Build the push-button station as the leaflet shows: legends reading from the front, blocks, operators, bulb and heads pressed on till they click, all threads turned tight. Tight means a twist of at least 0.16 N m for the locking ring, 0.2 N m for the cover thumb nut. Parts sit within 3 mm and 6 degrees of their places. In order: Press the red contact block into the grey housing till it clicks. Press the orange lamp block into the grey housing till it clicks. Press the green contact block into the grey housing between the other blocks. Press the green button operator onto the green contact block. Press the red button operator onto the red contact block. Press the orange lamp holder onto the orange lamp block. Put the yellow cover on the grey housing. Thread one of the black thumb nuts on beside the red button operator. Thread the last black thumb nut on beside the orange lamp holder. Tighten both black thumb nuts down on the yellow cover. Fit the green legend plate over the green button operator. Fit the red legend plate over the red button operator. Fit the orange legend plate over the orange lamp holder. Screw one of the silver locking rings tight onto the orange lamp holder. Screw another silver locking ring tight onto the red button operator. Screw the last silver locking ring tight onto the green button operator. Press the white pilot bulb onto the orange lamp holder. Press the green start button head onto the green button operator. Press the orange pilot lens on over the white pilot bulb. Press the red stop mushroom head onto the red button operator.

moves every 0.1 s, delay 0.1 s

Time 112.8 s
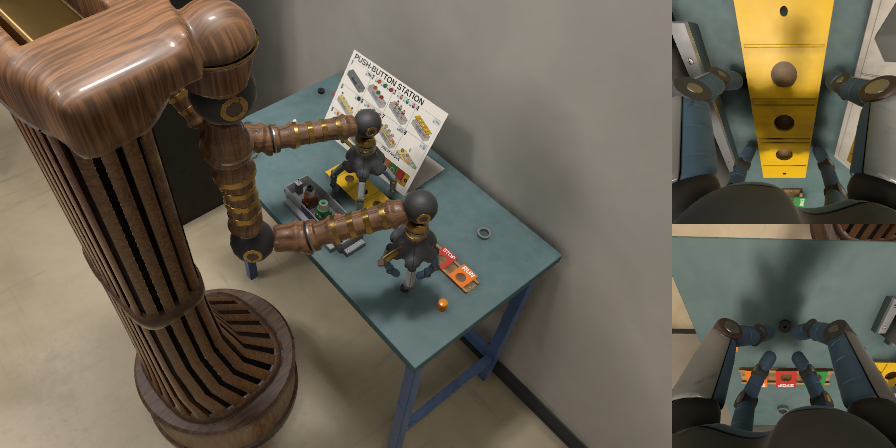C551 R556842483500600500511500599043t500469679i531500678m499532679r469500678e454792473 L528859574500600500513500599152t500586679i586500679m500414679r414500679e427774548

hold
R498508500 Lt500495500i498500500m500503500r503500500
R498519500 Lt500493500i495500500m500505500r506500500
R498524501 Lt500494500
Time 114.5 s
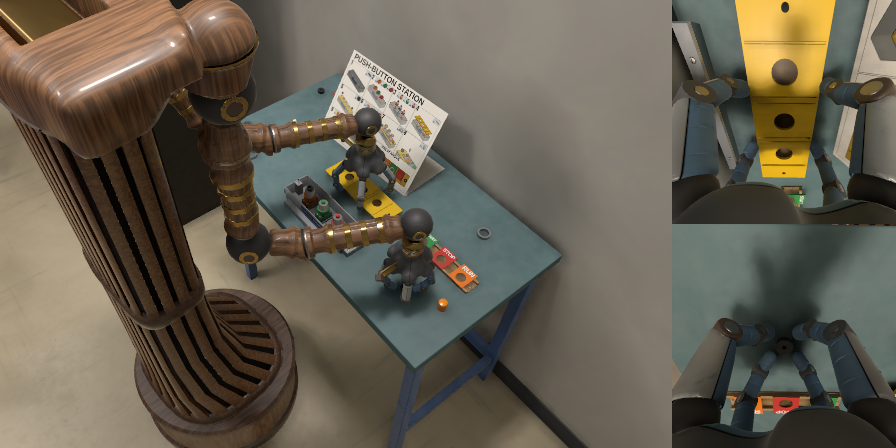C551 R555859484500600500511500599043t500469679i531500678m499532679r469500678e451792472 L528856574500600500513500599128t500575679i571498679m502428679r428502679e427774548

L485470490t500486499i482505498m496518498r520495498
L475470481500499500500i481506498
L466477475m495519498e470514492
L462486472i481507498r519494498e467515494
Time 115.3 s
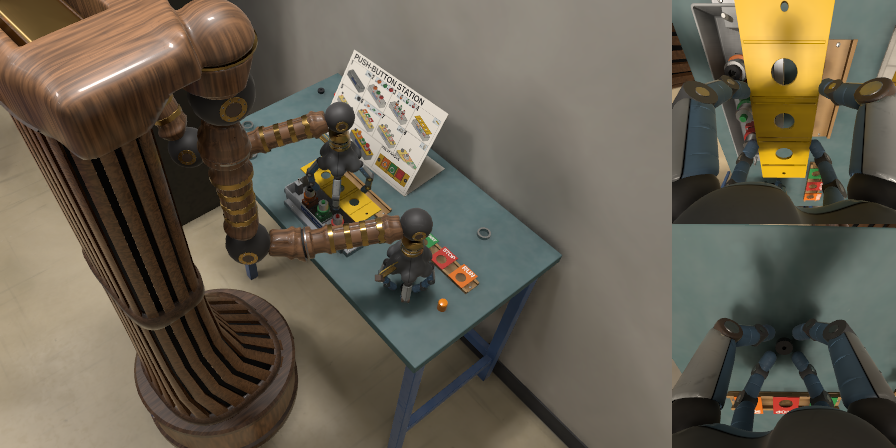C551 R555859483500600500511500599043t500469679i531500678m499532679r469500678e451792472 L508839558501600501512499599125t500574679i571498679m503430678r429502679e404785545

L492499495i481509498r519493498
L497499498
hold
Li481510497m492518498r519492497
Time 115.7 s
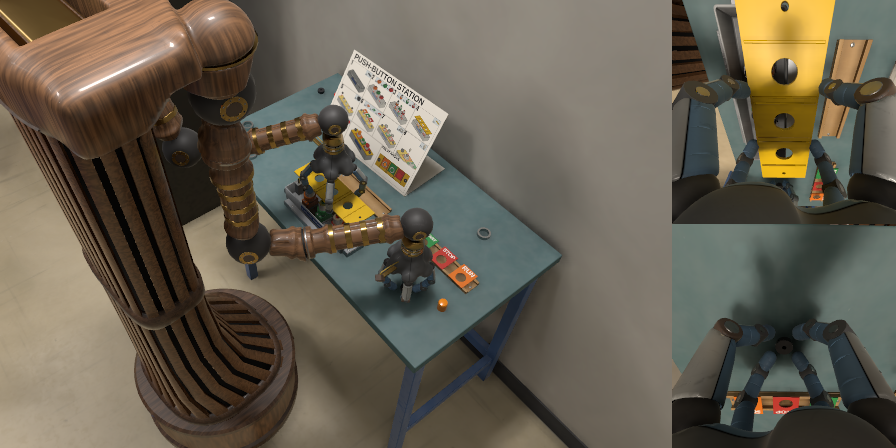C551 R555859484500600500511500599043t500469679i531500678m499532679r469500678e452792472 L504839555501600500512500599125t500574679i571498679m503429678r429502679e401786546

hold
hold
Li481511497m491518498
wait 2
L498499499i481512497m490518498r519491498
L496499498
L494499497
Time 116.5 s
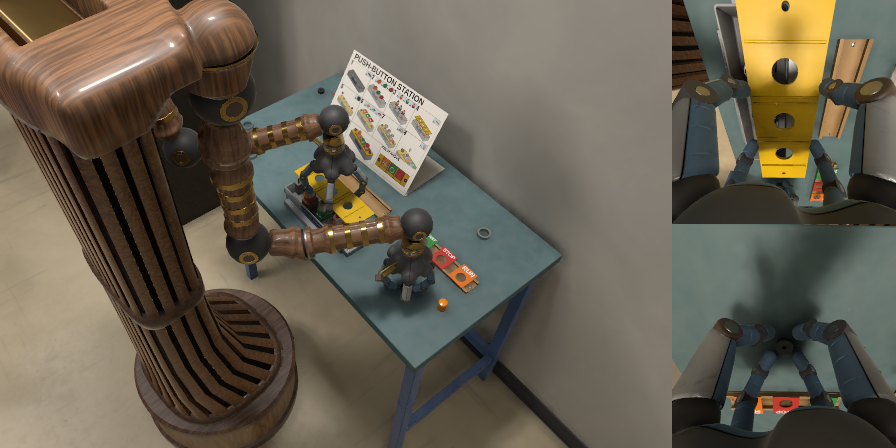C551 R555859483500600500511500599043t500469679i531500678m499532679r469500678e451792472 L504839555500600500512500599125t500575679i571499679m503429678r428502679e401786546

L494500496i481513497m489518498
L494500496
L494500496
L494500496m488518497r520490497
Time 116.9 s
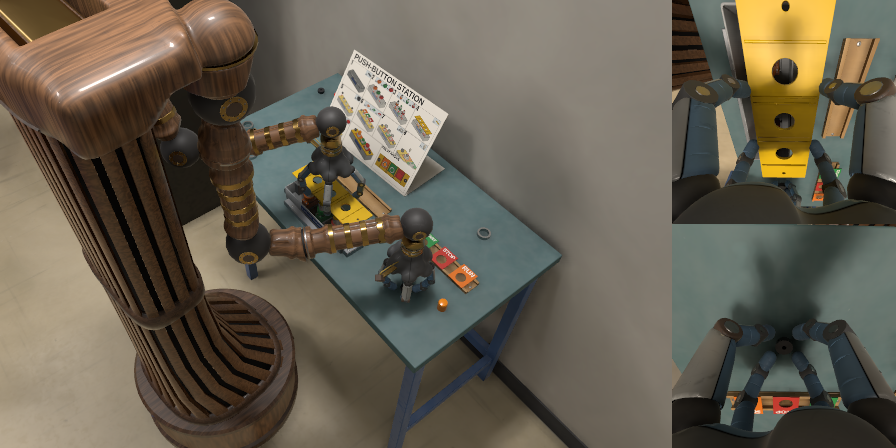C551 R555859483500600500511500599043t500469679i531500678m499532679r469500678e451792472 L502839554500600500512500599126t500575679i571499679m502429679r428502679e399786547

L495500497
L495499497
L494499496
L494500496
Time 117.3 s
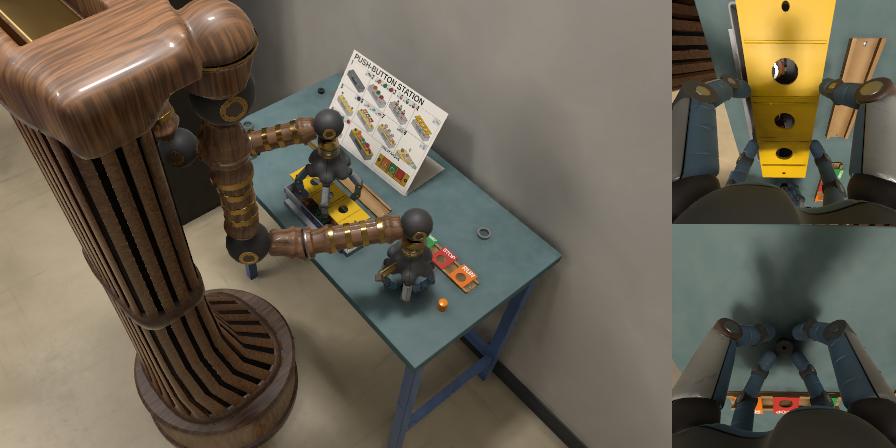C551 R555859483500600500511500599043t500469679i531500678m499532679r469500678e452792472 L501839552500600500512500599126t500575679i571499679m502429679r428502679e397787548

L494500497
L495500497m487518497r520489497
L495501497
L495502497
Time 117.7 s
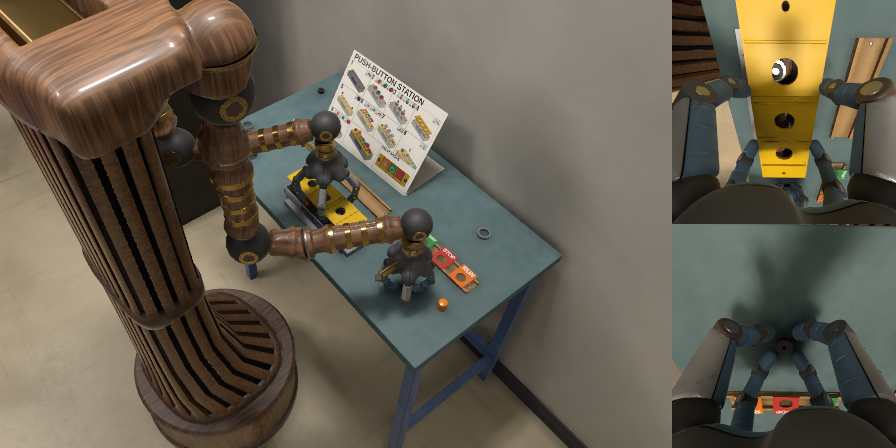C551 R555859483500600500511500599043t500469679i531500678m499532679r469500678e452792472 L499840550500600500512500599126t500575679i571499679m502429679r428502679e395788549

L496502497
L496502497
L495503497
L496504499
